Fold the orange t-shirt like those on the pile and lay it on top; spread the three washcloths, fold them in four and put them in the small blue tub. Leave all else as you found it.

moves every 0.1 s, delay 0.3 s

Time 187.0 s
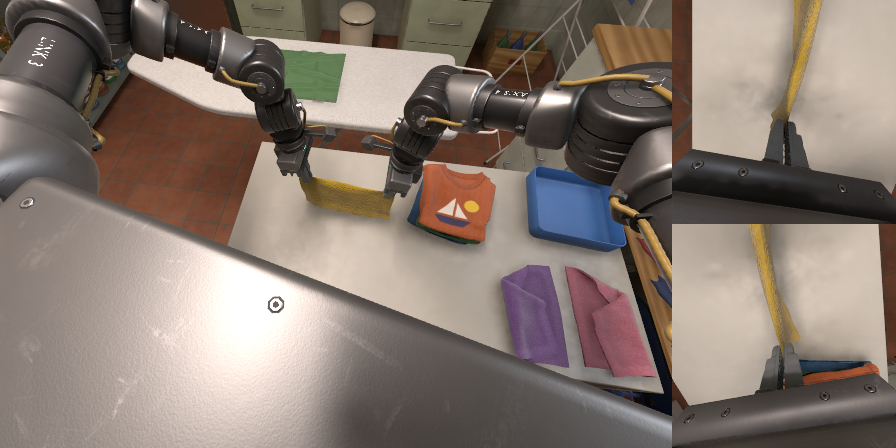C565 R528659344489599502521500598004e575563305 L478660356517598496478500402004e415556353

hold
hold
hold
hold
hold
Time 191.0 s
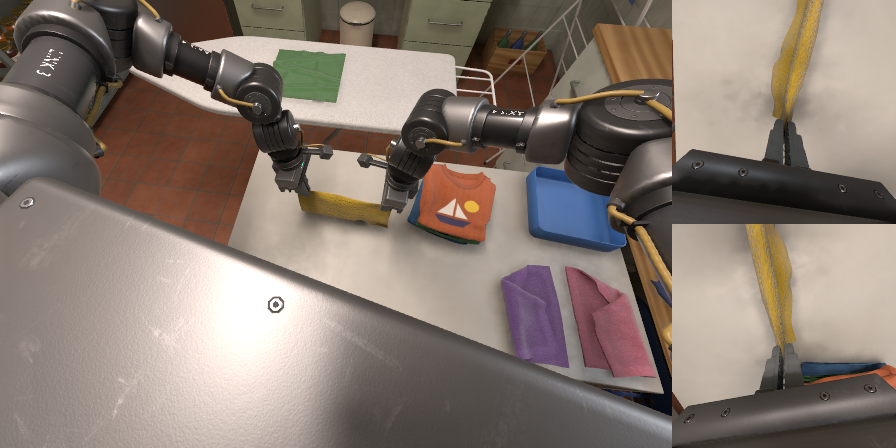C565 R526665337490599506521496598004e578567304 L476666349518598499478503402004e414561352

R497512486504500499500 L497512485505500499500
R497512486505500499500 L497511486505500499500
R498512486505500499500 L497512486505500498500e498511497
R498512486506500499500 L497512486506500498500e497512497
R497512487506500499500 L497512486506500499500e497515496
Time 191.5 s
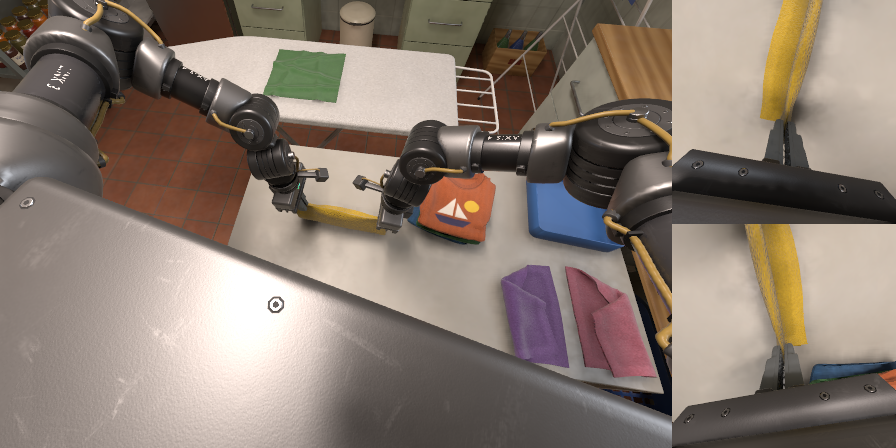C565 R525671330492599514521488597004e580572303 L474672341520598508478512403004e412567351

R497512486506500499500 L497512486506500499500e496517495
R497512487506500498500 L497512487506500499500e492523491
R497513487506500498500 L497512487506500499500e487527488
R497513486506500499500 L497513486506500499500
R497513487506500499500 L497513486506500498500
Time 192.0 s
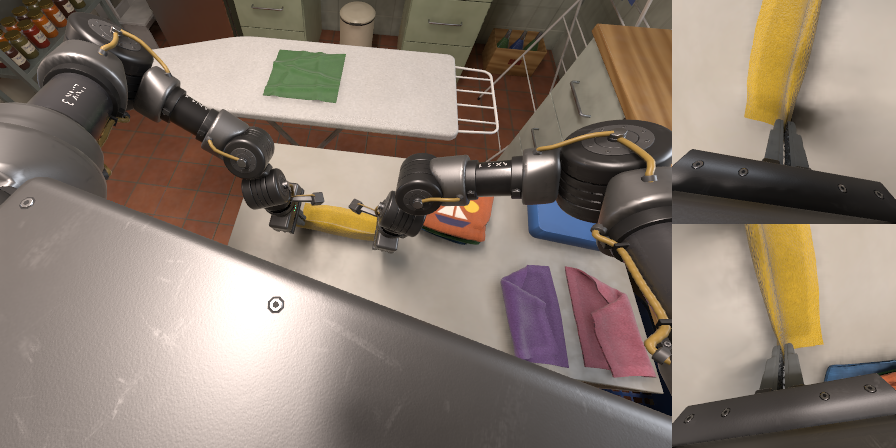C565 R523678323494597524521478595004e580578301 L473678334522596517479522405004e411575349

R498514486506500499500 L498513486506500498500
R498512488506500499500 L498512488506500498500
R498508492 L498508492
hold
hold
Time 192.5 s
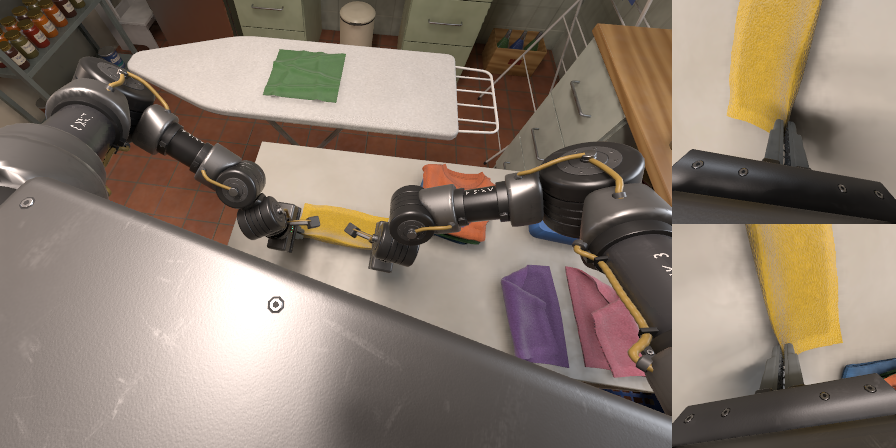C565 R522685316496594534520468592004e578585299 L471685327524593527480532407004e405587343

hold
hold
hold
hold
L501499500
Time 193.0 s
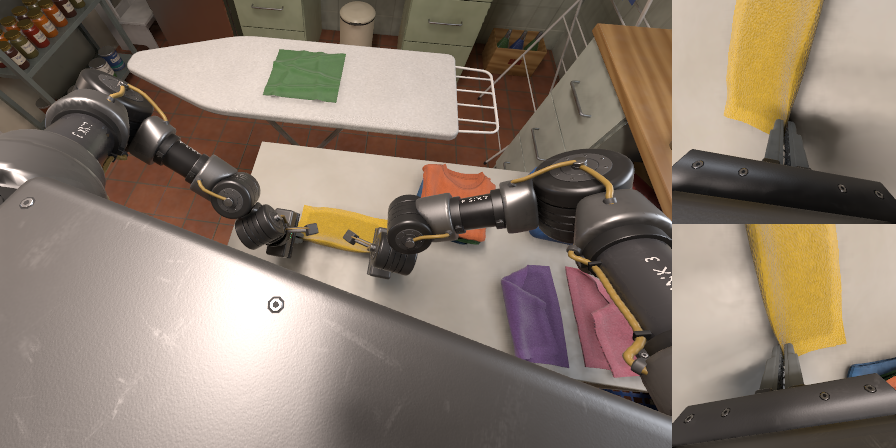C565 R521686315497593535520466592004e577587298 L471686326525593529480534408004e403590340

hold
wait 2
R500500499500500500510 L500500499500500500510
R500500498500500500516 L499500497500500500516
R499500496 L499500496
R499500495500500500513 L499500495501500500510
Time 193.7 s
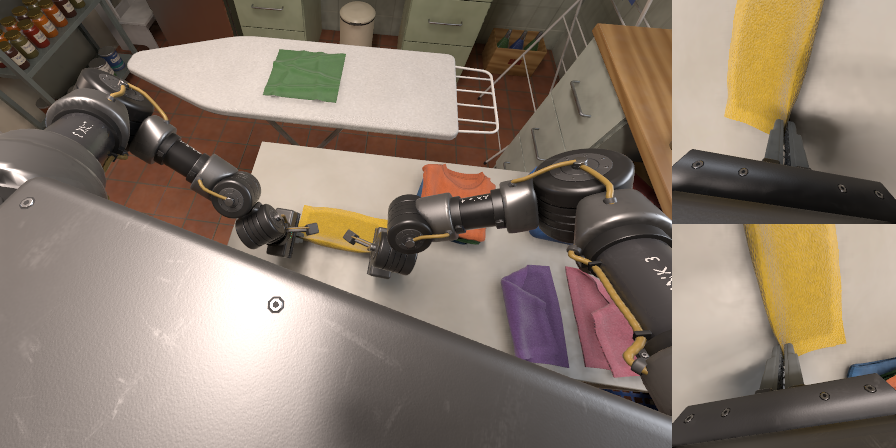C565 R521686315497593535520466592004e577587298 L471686326525593529480534408004e404590341

R498499493 L499499494
R498497491500500499503 L498497491500500500503
R498495490 L497495491
R498493491500501500504 L496494491499500500504
R499489494501504501500 L496491494497500501500
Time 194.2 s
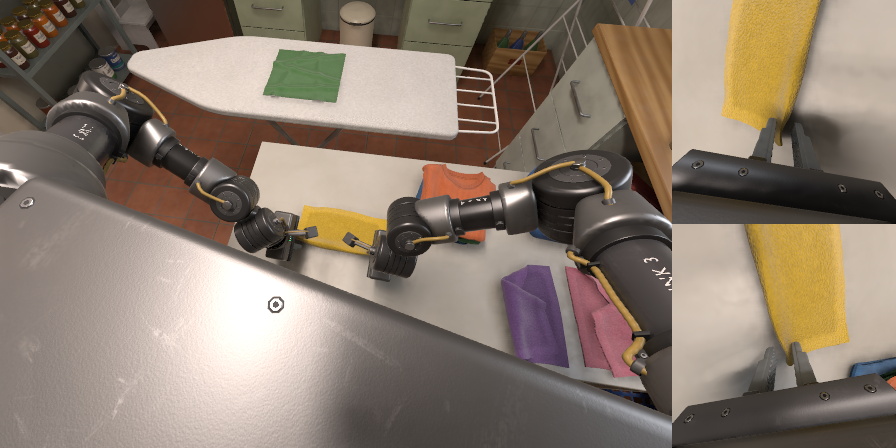C565 R521686313496594535520466592023e577588298 L471686324525592529480534408023e403591340

R499485497501507502503 L497486497495499501503
R499481499500509502500 L496482499494498501500e508478513
R499479499500510501503 L494479499494498501503
R498481499500510501500 L492481500494499502500
R497486500500510502503 L491484501494498502500
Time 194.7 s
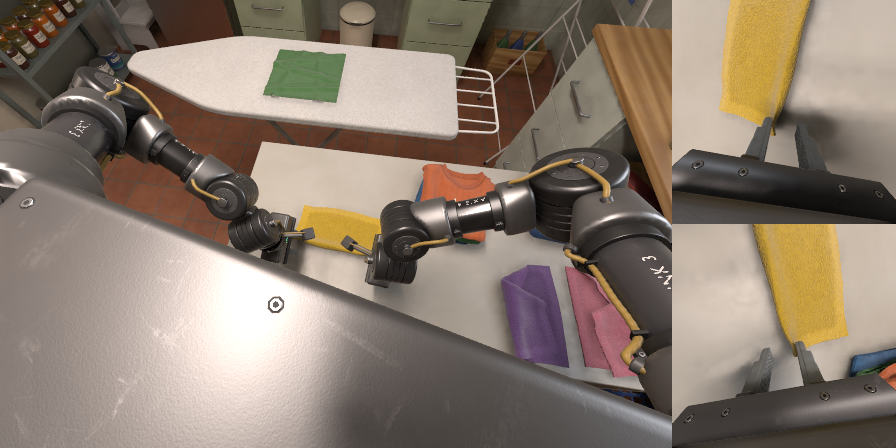C565 R520681309497593536525466590033e576587299 L469682321524594526480531407033e403588341

R497492501500513503500 L491489502494497501500
R497497502501516505500e492498502 L491493503495496500500
R496500502501518506500 L490495503496495500500
R495500504501518506504 L489495503496494500503
R494500505501518506500e491499502 L488495504496494501500
